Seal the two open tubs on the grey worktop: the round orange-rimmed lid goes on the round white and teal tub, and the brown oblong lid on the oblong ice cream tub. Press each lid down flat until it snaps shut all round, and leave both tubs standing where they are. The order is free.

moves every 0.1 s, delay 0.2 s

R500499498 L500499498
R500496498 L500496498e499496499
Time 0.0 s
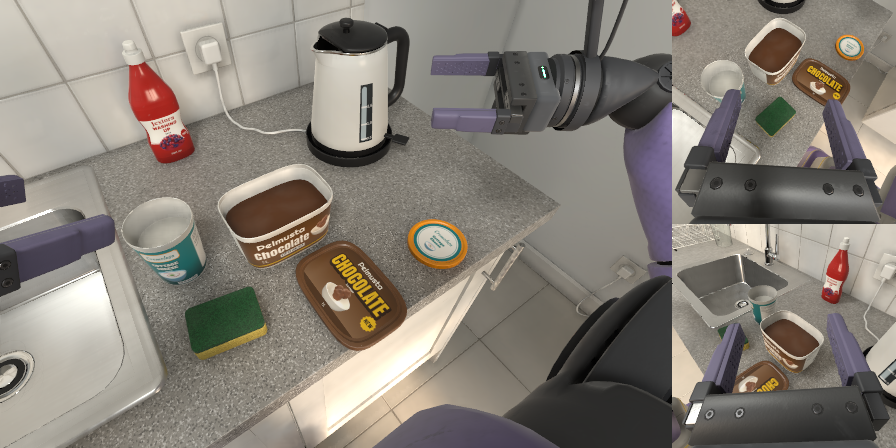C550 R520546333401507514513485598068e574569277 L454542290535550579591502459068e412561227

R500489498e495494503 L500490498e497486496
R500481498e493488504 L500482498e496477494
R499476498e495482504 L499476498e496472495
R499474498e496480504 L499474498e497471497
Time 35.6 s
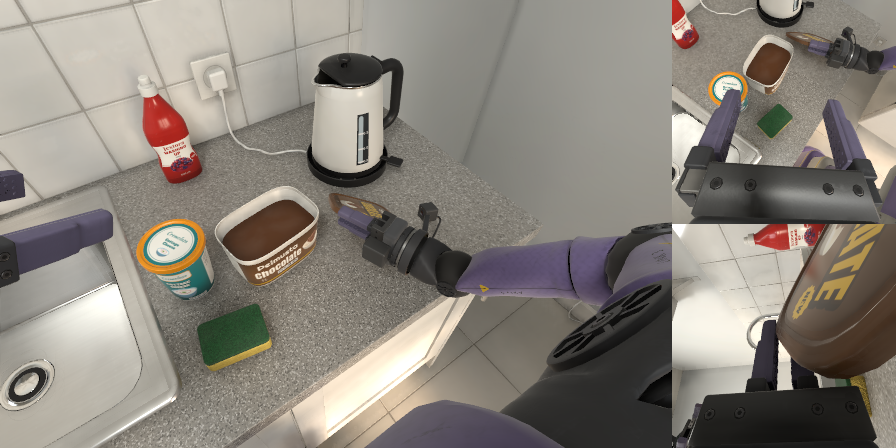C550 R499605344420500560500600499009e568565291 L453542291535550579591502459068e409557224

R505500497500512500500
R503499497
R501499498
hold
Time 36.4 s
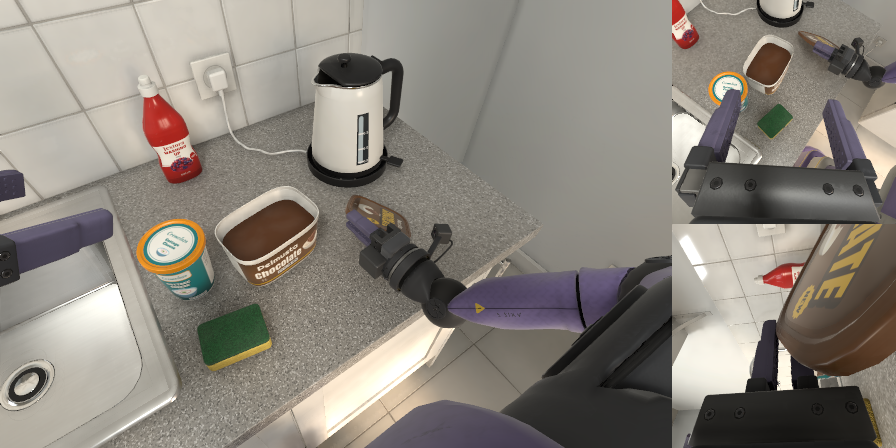C550 R502605343436500577500600500009e570568286 L453542291535550579591502459068e409557224

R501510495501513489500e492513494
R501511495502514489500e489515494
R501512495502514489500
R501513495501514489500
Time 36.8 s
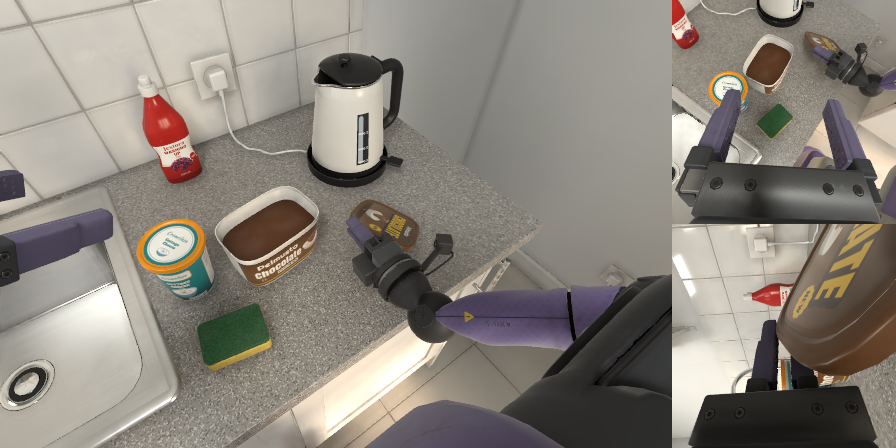C550 R503608342450506586512599500009e568572283 L453542291535550579591502459068e409557224

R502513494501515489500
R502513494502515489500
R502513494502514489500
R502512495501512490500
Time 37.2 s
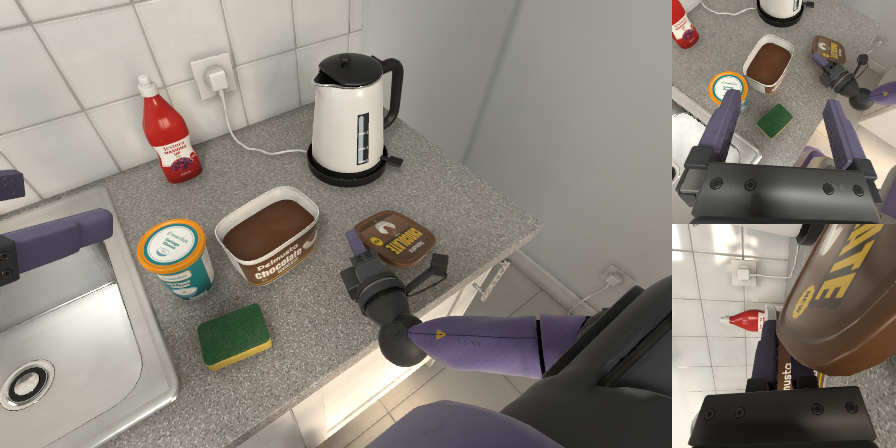C550 R503614340472511595529596498009e562580279 L453542291535550579591502459068e409557224

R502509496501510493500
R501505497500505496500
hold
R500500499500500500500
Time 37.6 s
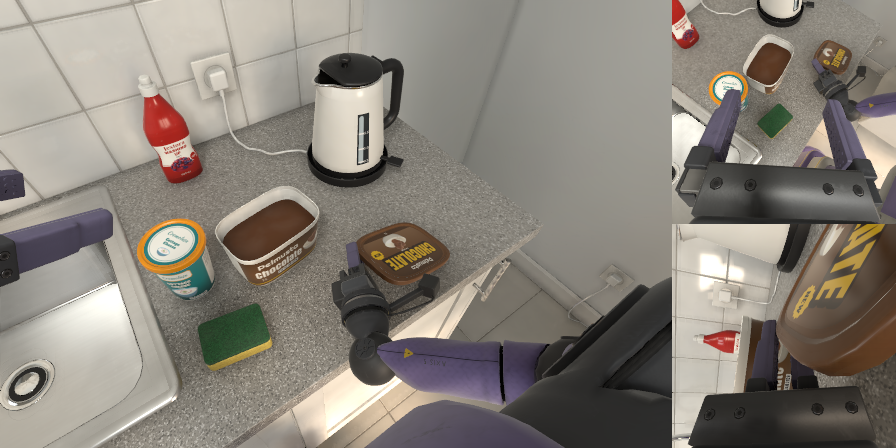C550 R504620338491511599541591493009e554586275 L453542291535550579591502459068e409557224

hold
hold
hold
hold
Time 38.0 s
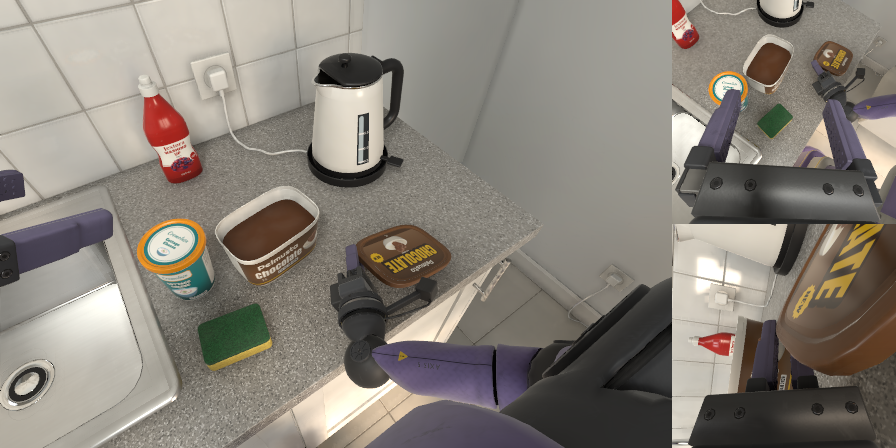C550 R504620338493512599543590493009e553586275 L453542291535550579591502459068e409557224

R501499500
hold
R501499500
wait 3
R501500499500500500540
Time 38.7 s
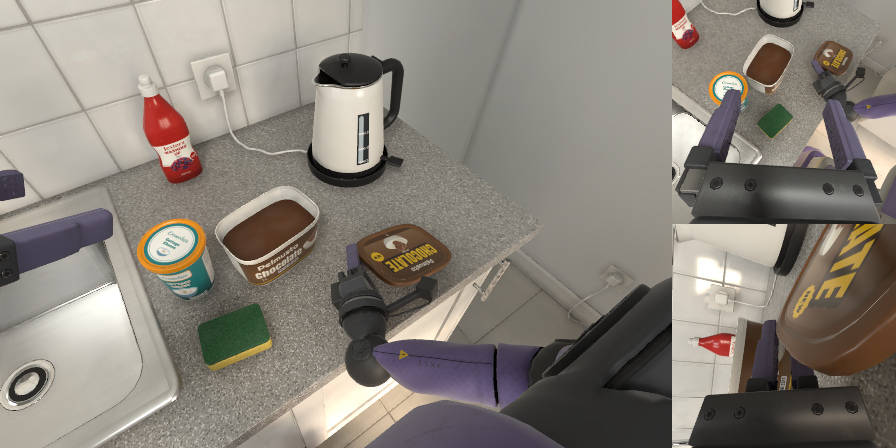C550 R504620339493512599542590492009e553586275 L453542291535550579591502459068e409557224

R501500499500500500540
R500499499500500500540
R500499499500500500529
hold
hold
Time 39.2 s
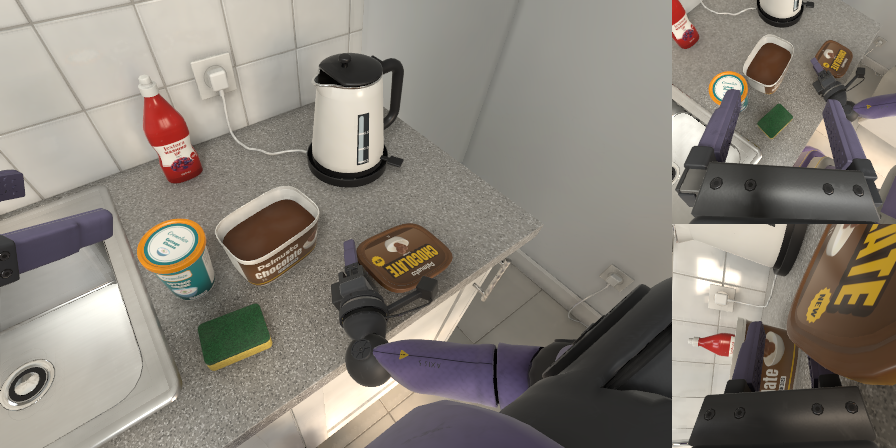C550 R504620339493512599542590492039e553586275 L453542291535550579591502459068e409557224

R500500499498501503500
R500502499493502507500
R500503500489503509500
R500503500487503510500
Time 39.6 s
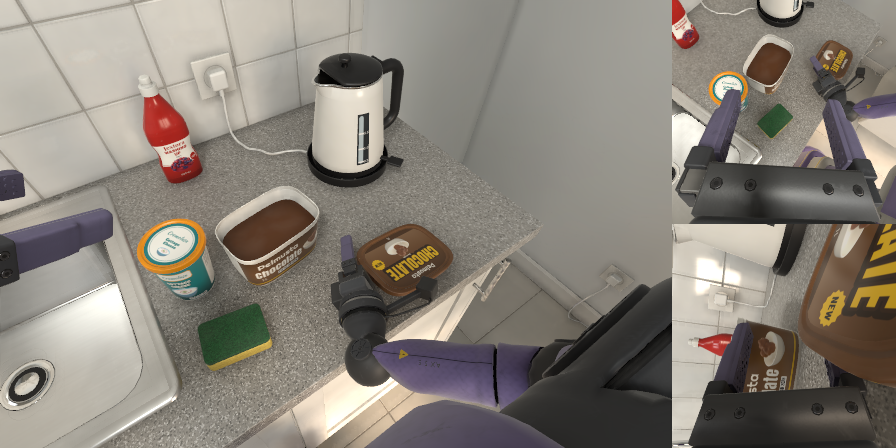C550 R504621339493513599541591491054e553586275 L453542291535550579591502459068e409557224

R499504499487503510500
R499504499487503510500
R498503499487503509500
R498503498487503508500
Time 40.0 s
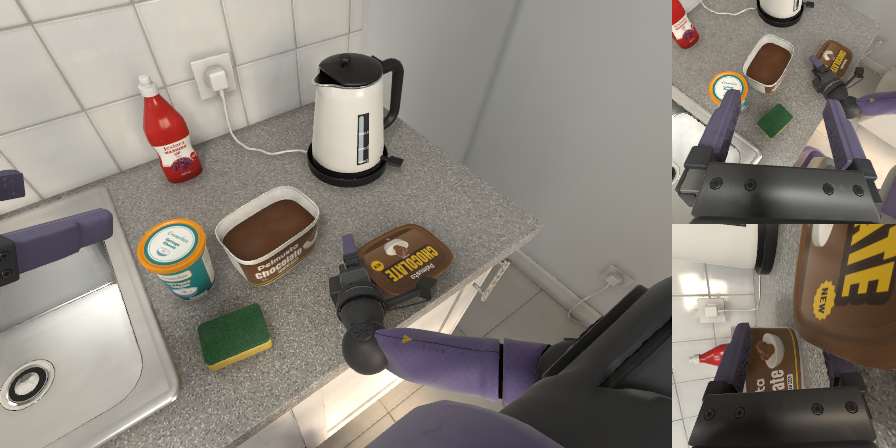C550 R504622339494530595527592472054e555586275 L453542291535550579591502459068e409557224

R498503496486503508500
R497503494486503507500
R495502492485503505500
R493502490485502503500
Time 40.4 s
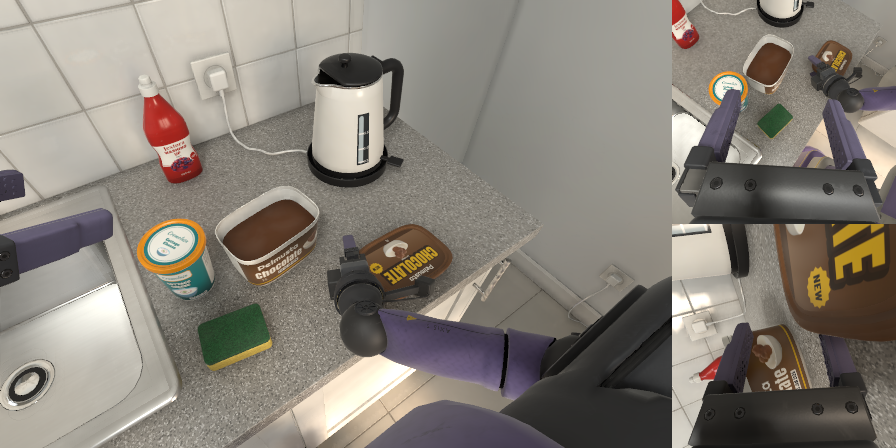C550 R503624338493548587513587453054e556585276 L453542291535550579591502459068e409557224

R491503487485501501500
R489503485485500500500
R490502487488499500500
R495501493
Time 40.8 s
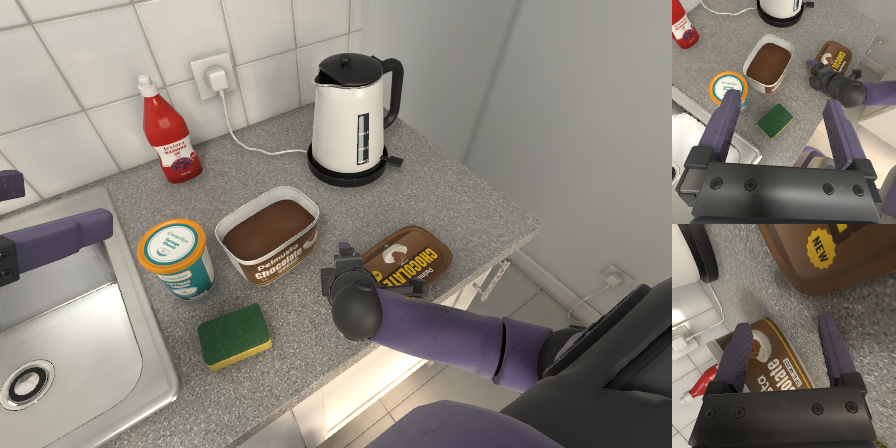C550 R500626334493566574507575434054e554585277 L453542291535550579591502459068e409557224

hold
hold
R501491499500499499494
R503483500499499499500
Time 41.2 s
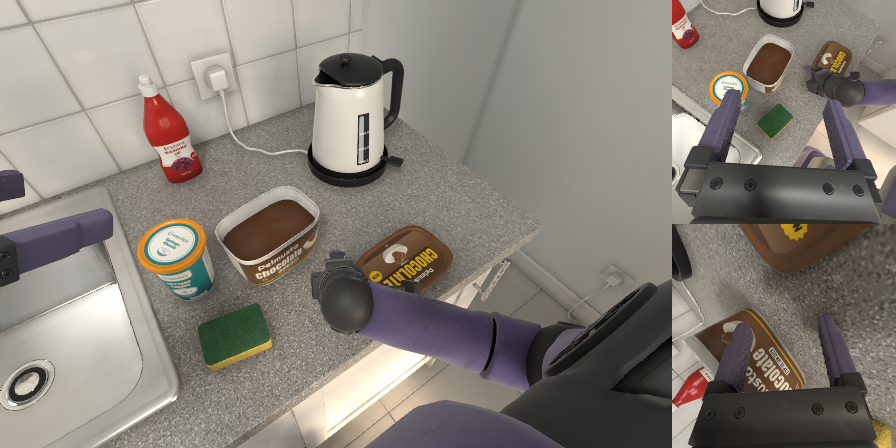C550 R497626331493574567508567426054e553585278 L453542291535550579591502459068e410557224

R511482505496497499500
R520483510493494499500
R529487514491491498494
R535491517490490497500
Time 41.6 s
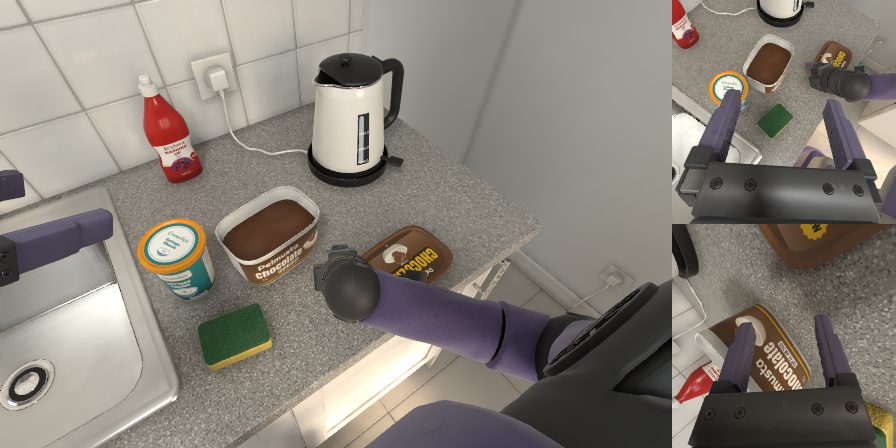C550 R499621332492576564510565425048e555583281 L453542291535550579591502459068e410557224

R536495517489490497494
R534500516490490497500
R529506514492492498494
R524512510494494499500
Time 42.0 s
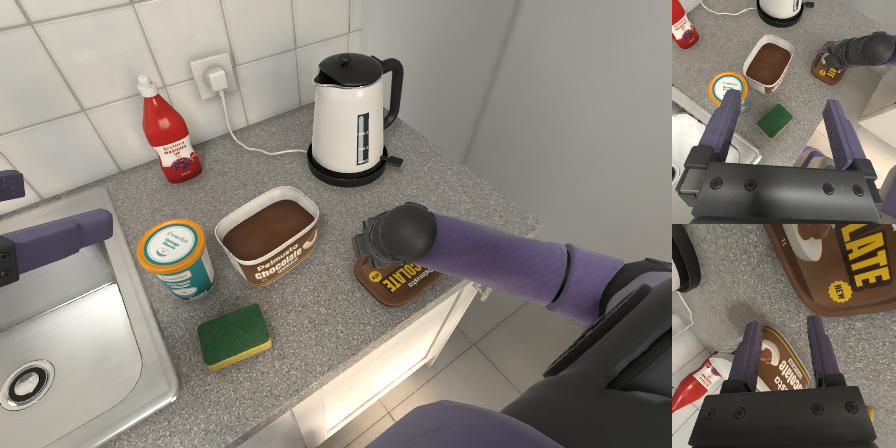C550 R513617339487585551524552418036e567569287 L453542291535550579591502459068e409557224

R517515506495496499500
R511514504497498499500
R505508501499499499500
hold
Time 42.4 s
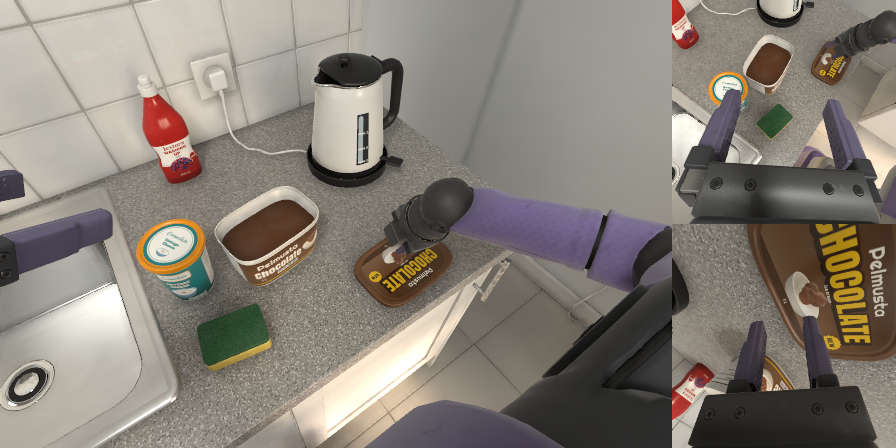C550 R523622345484590540534543416030e571562290 L453542291535550579591502459068e409557224

hold
hold
hold
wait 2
R500499497
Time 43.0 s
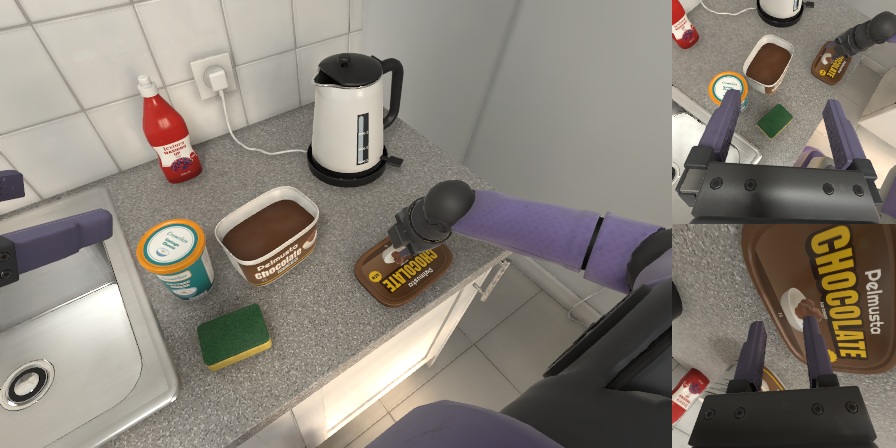C550 R524625345484591539535542416030e570563290 L453542291535550579591502459068e409557224

hold
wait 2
R499504499
R499510498
R499510498
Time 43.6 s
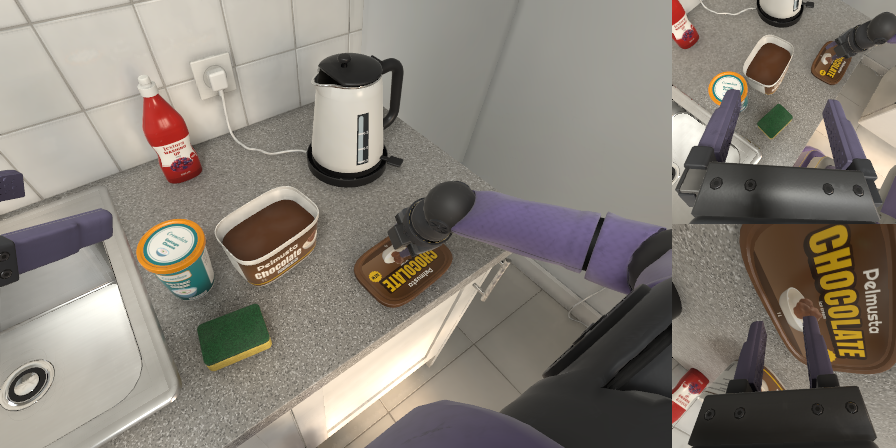C550 R524625345484591539535542416030e570563290 L453542291535550579591502459068e409557224

R501507497
R504504493
R507501489
R508501487
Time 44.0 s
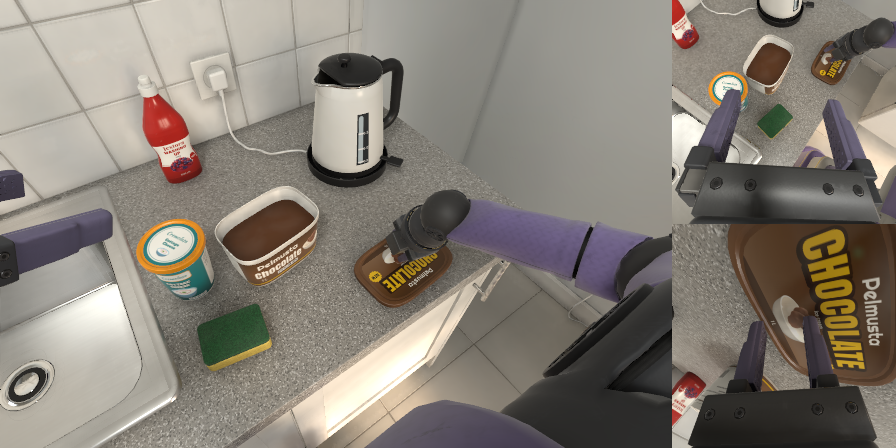C550 R524629345484591539535542416030e569565289 L453542291535550579591502459068e409557224

R509501486
R509501486
R508501487
R505498491
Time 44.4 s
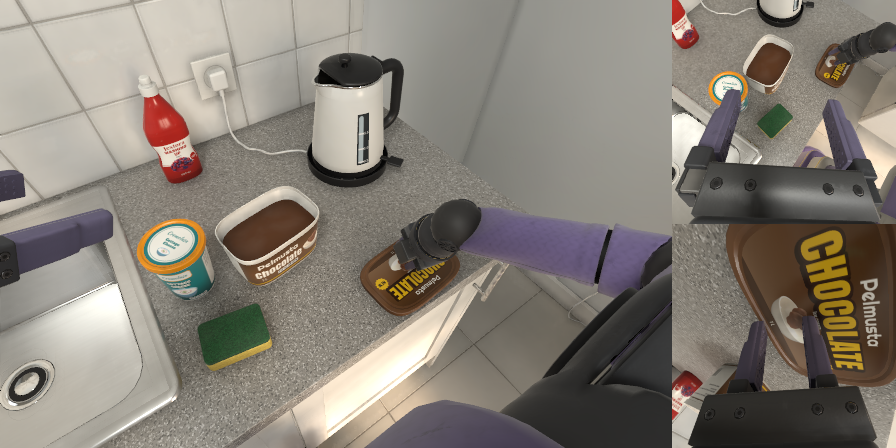C550 R527629341484591539535542416029e573562287 L453542291535550579591502459068e409557224

R503493495501500501500
R505489495507499504500
R506488490513497507500
R507490485516495510500
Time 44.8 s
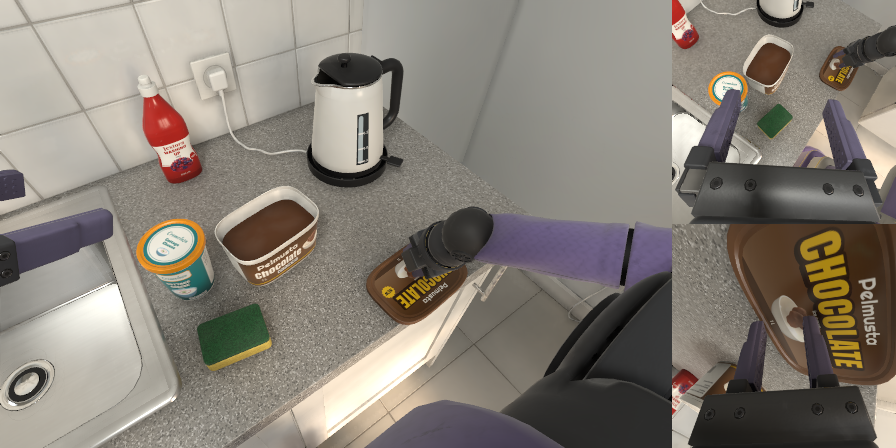C550 R530627337483590540534543417030e576558286 L453542291535550579591502459068e409557224

R509493483516495510500
R511496483516496510500
R512497483517496510500
R513497482517496509500
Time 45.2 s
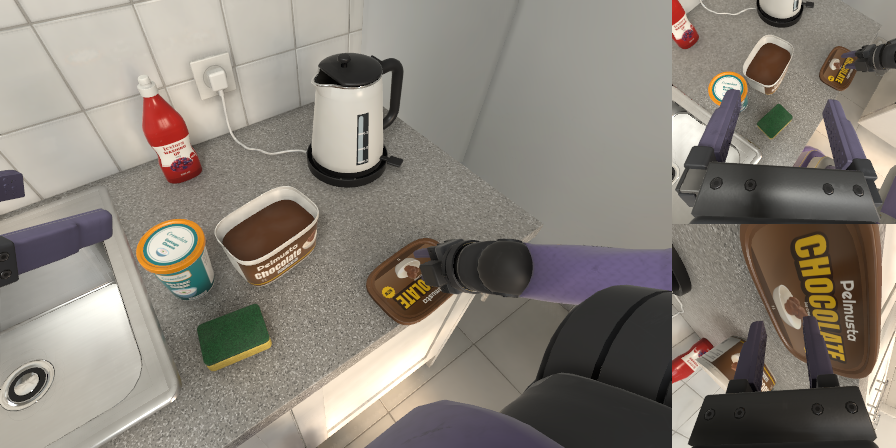C550 R533624333470577556532564430030e582555276 L453542291535550579591502459068e409557224

R513497482517496509500
R513498482517496510500
R512498482516496510500
R511500483516496509500
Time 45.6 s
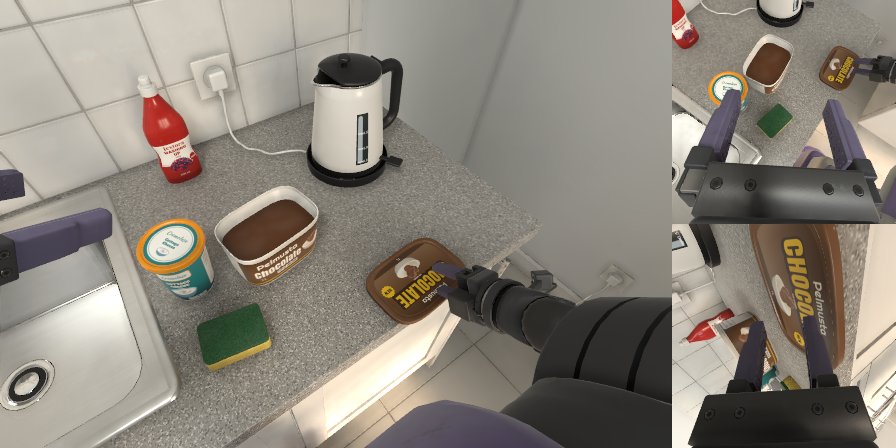C550 R538623326456556570525583450030e582563253 L453542291535550579591502459068e409557224

R509503485516496509500
R505509490517495510500
R502514495517495510500
R499518498515496509500
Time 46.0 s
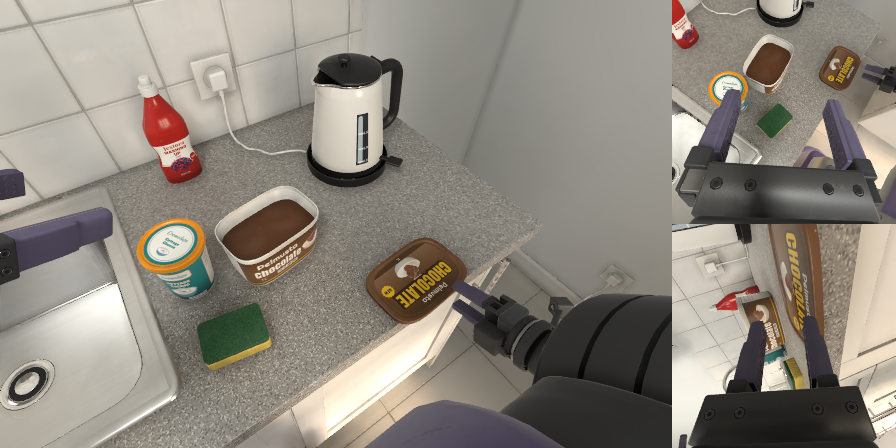C550 R544623319445531578515595473030e574572240 L453542292535550579591502459068e409557225

R498519500514496508500
R499513500510497506500
hold
R501500498
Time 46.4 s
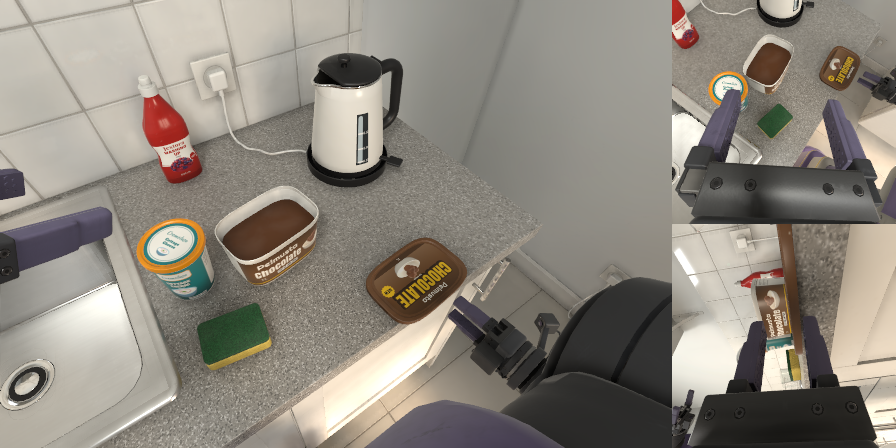C550 R543631318437504578502600497030e562584250 L453542292535550579591502459068e409557225

hold
R500500499500501500493
R496500504500500500500
R492500510499499499500
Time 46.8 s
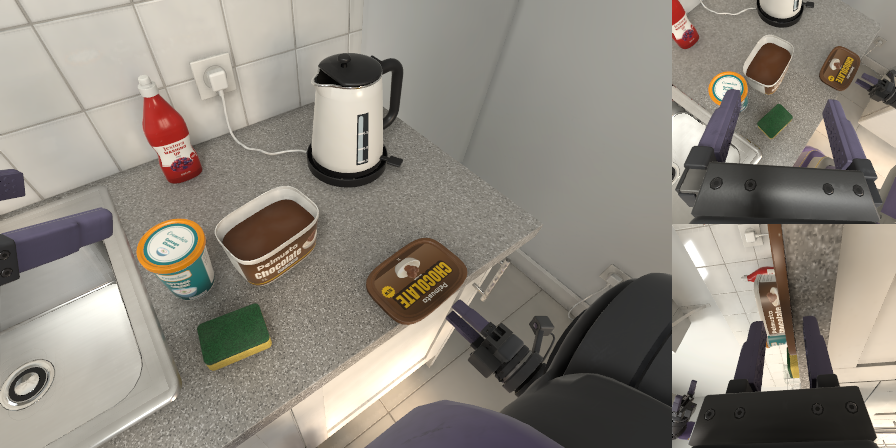C550 R544632318436500577500600500030e560586253 L453542291535550579591502459068e409557224

R492500510
R494500507
R497499503
hold
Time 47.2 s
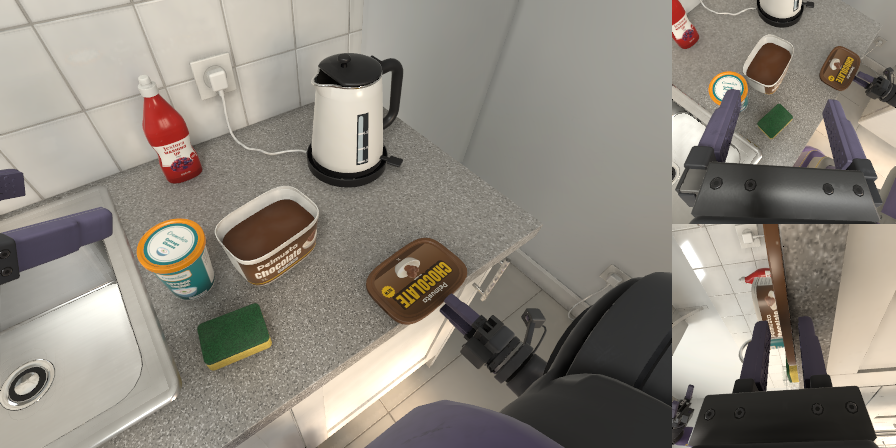C550 R541632321436501577501600500023e560586255 L453542291535550579591502459068e409557224

R500500498
hold
R500499499500500500494
R500499499
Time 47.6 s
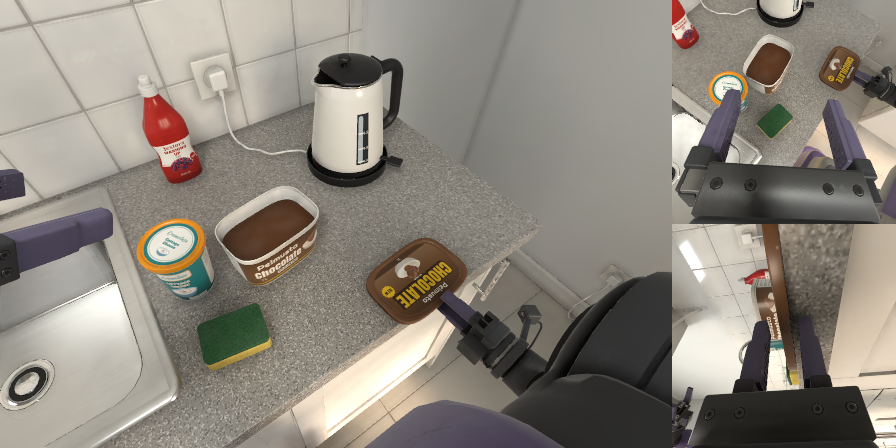C550 R540632322436501577501600499023e559587255 L453542291535550579591502459068e409557224

R500499499500500500494
R500499499500500500494
hold
R500500498501500500496
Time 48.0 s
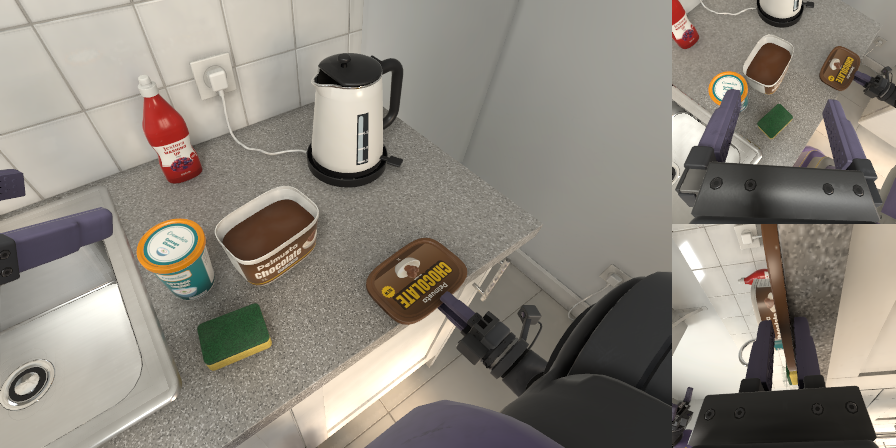C550 R540632323436501577501600499016e559586255 L453542291535550579591502459068e409557224

hold
hold
R500499499
R500495499500500500497
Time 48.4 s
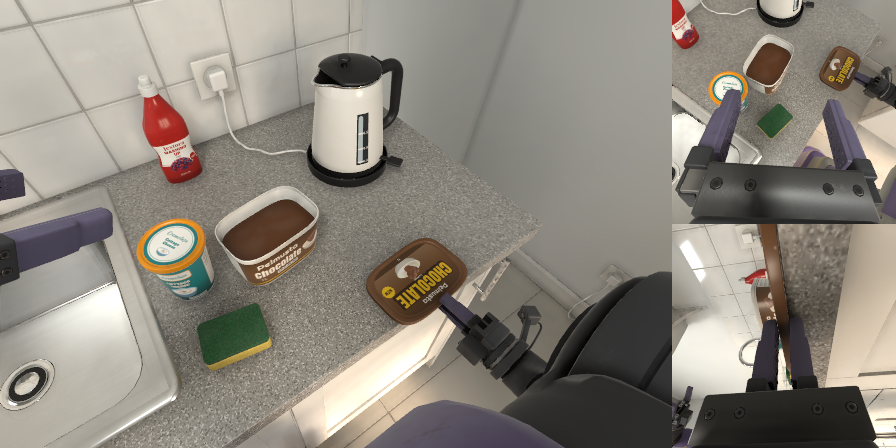C550 R540632322436500577500600500009e559587255 L453542291535550579591502459068e409557224

R500488499
R498480499
R495471500
R490465501
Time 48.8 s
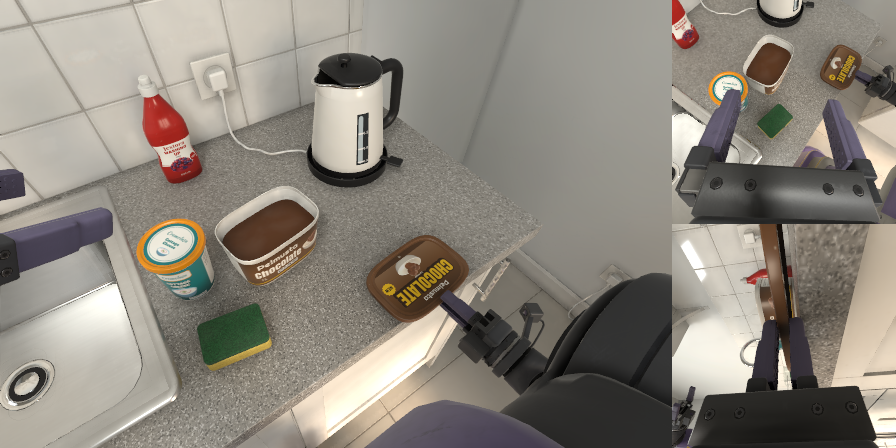C550 R540629322436501577501600500009e561586253 L453542291535550579591502459068e409557224

R485462501
R489473500
R495489499
hold
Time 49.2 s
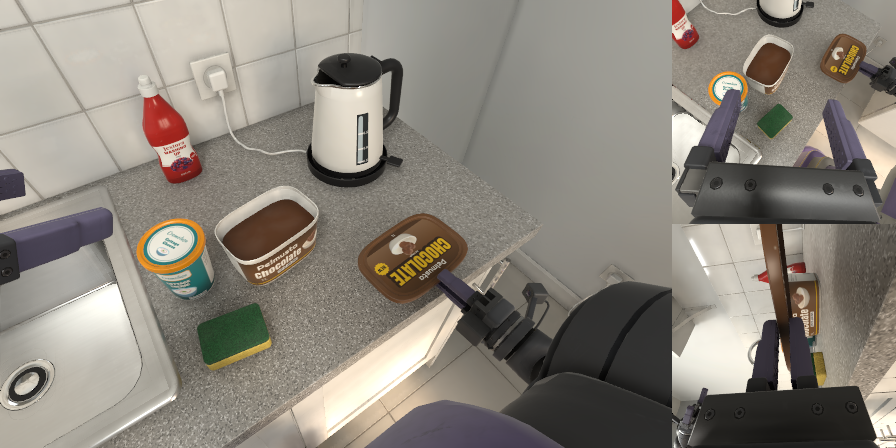C550 R535615323436501577501600500009e566580244 L453542291535550579591502459068e409557225

hold
hold
hold
R491490501
R481481504500499500500
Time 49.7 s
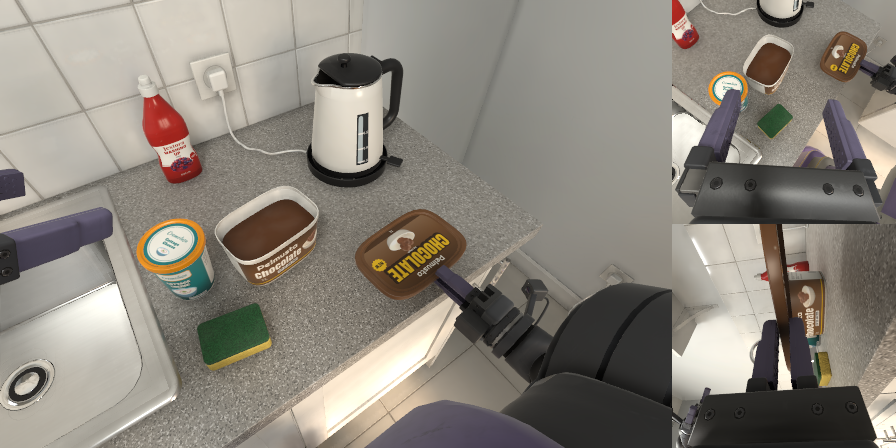C550 R535614323436500577501600500009e567579242 L453542291535550579591502459068e409557224

R472477505
R465476506500499500500
R460481508500498501500
R457489509
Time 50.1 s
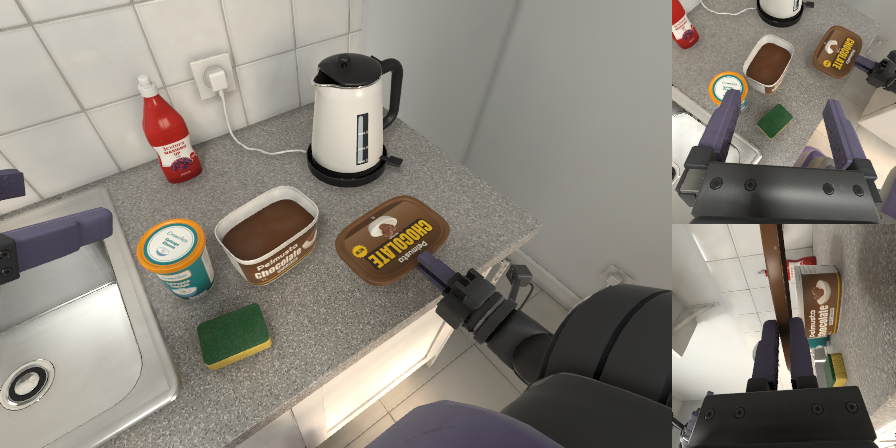C550 R525606326436501577501600499009e567579242 L453542291535550579591502459068e409557225

R455495509501498500500
R454499509
R455501509500498500500
R457503508
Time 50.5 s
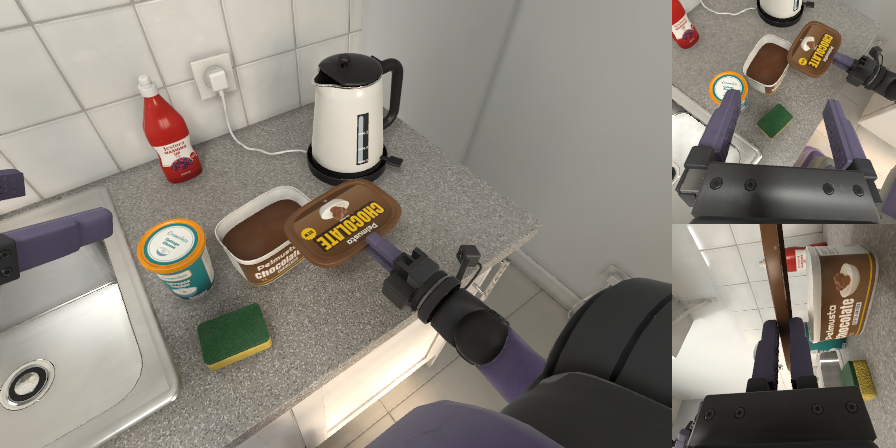C550 R506602330434500575500600500009e563583246 L453542291535550579591502459068e409557224

R460505508500498500500
R463505507
R469504506
R477504504
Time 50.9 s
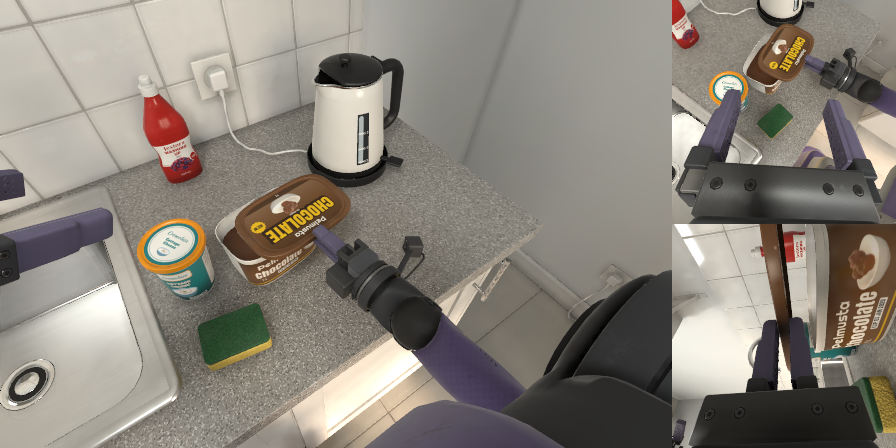C550 R488604334432500573499600500009e553590254 L453542291535550579591502459068e409557224

R487503501
hold
hold
R501499499
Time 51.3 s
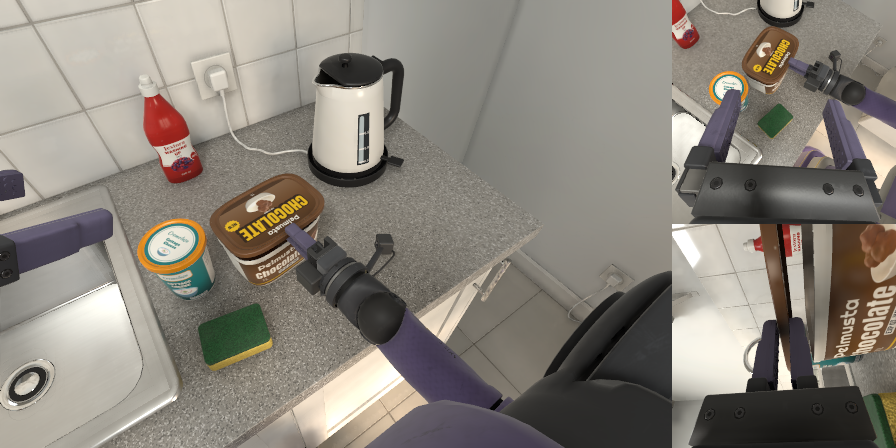C550 R479605336432500573500600500009e545592257 L453542291535550579591502459068e410557224

hold
R501502500500499500500
R501506500500499499500
R501508499
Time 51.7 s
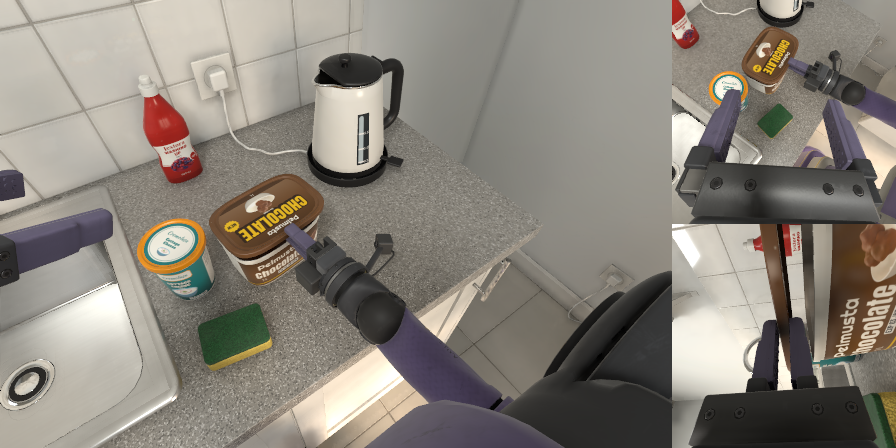C550 R479605336432500573500600500009e545592257 L453542291535550579591502459068e409557224

R501509499
R501507499
R501504499
R501502499
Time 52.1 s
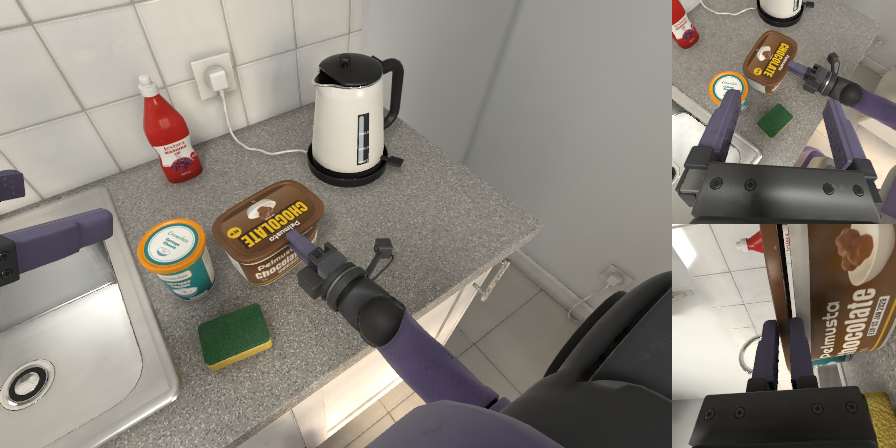C550 R480609336431500573500600500009e544593257 L453542291535550579591502459068e409557224

hold
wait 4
R502500500
hold
hold
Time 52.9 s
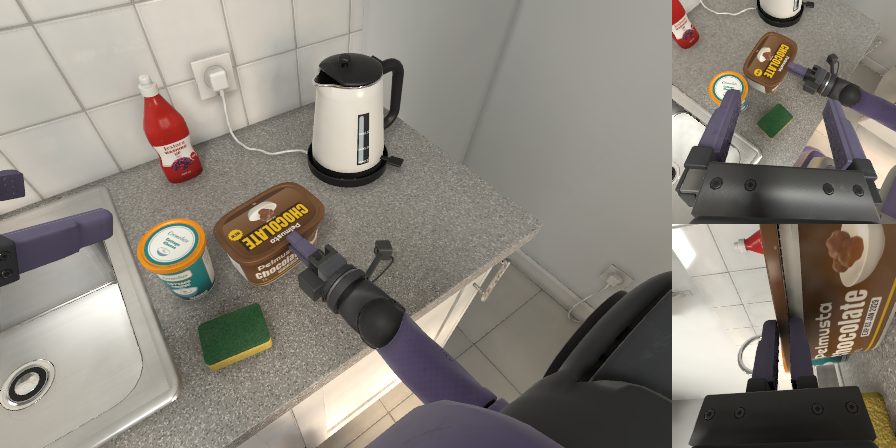C550 R480610336431501573501600500009e543593257 L453542291535550579591502459068e409557224

hold
R500499499500500500521
hold
hold
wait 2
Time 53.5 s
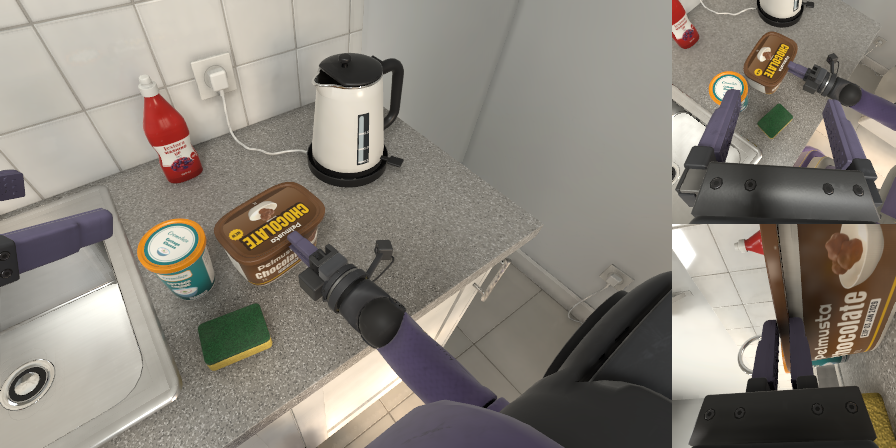C550 R480610336431500573500600500014e543593257 L453542291535550579591502459068e409557224

hold
R503500497
R507499493
R507495492
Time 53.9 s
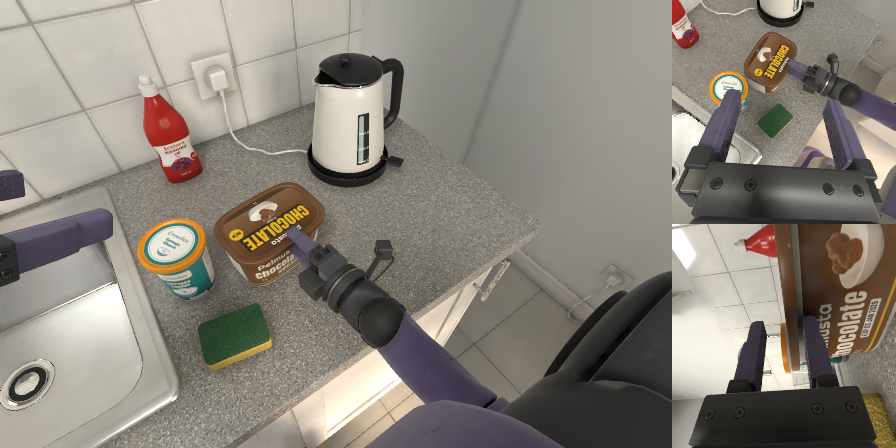C550 R480610336431500573500600500030e543593257 L453542291535550579591502459068e409557224

R504490495
R500489500
R496494504
R495498505
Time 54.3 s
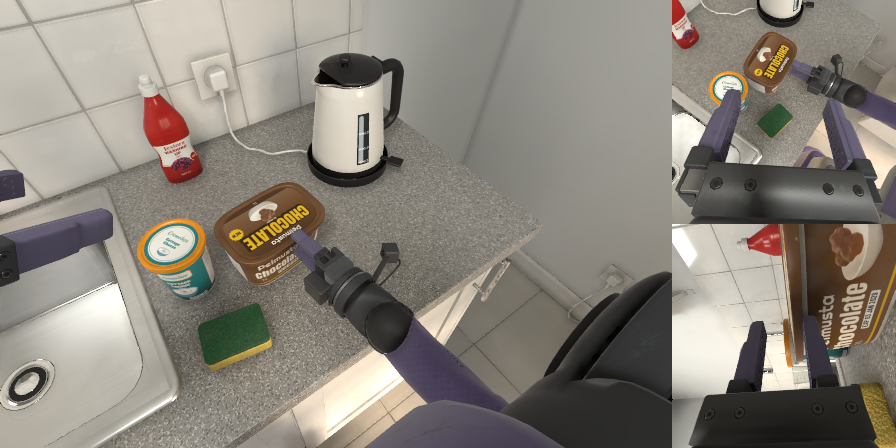C550 R482608334431501573501600500030e546592255 L453542291535550579591502459068e409557224

R497499503
R498499501
R499499501
R499499501
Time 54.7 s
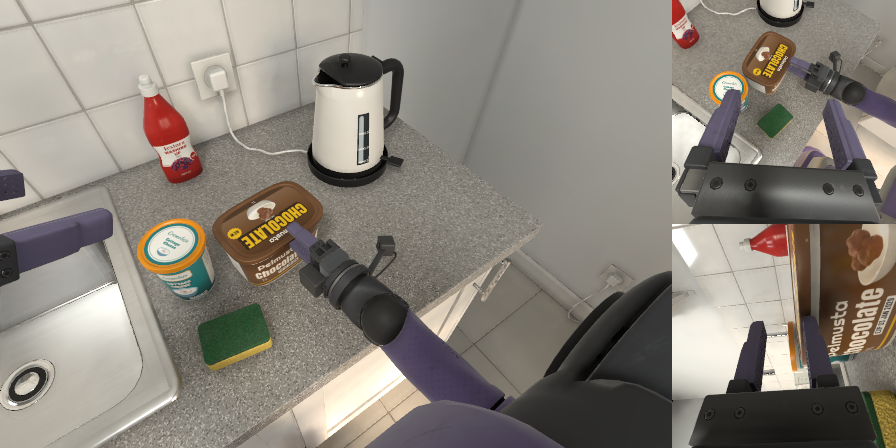C550 R480607336431500573500600500030e545592257 L453542291535550579591502459068e410557224

hold
R502499498
R505499494
R506498493
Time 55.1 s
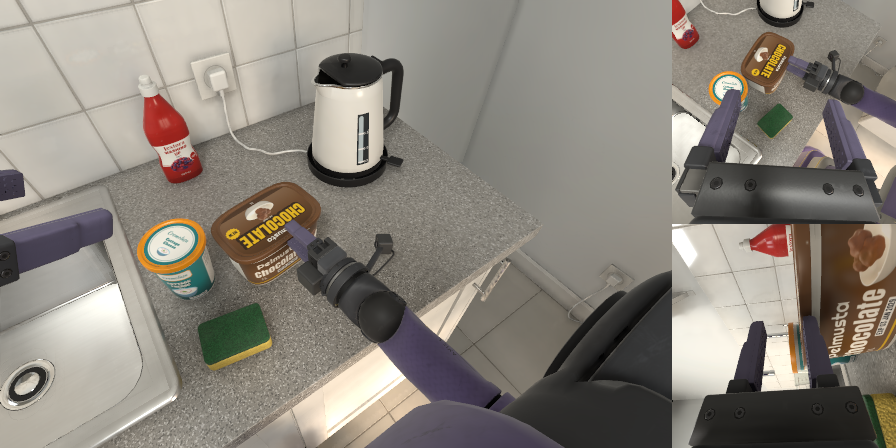C550 R479607337431500573500600500030e544592258 L453542291535550579591502459068e409557224

hold
hold
hold
R499496500497500497470
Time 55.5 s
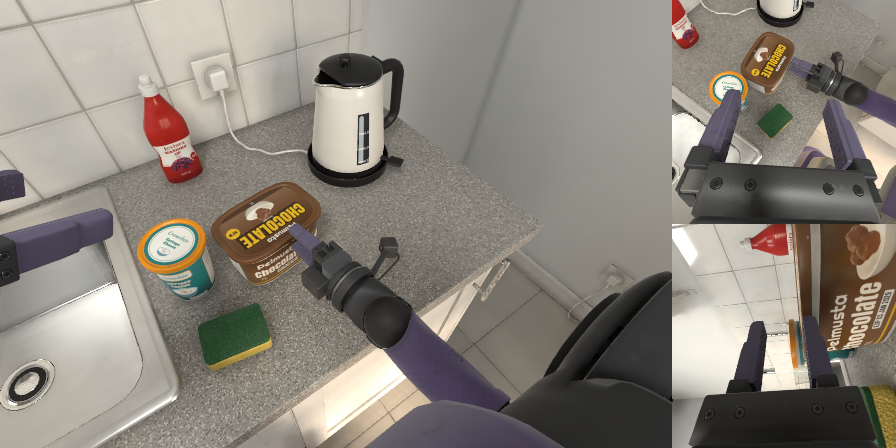C550 R481606335431500573501600500030e546592256 L453542291535550579591502459068e409557224

R498492502493501494500
R498489503490501491500
R497488503488501489500
R496490504487501489500e516484539
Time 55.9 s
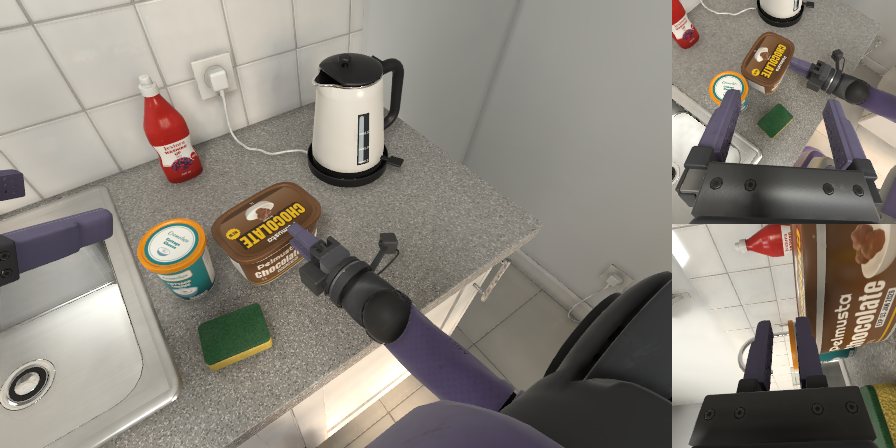C550 R481605335432507573505600495011e550591259 L453542291535550579591502459068e410557224

R495492505486501489500e507485539
R494496506486501488500
R492500507487501488500
R491502509487501488500
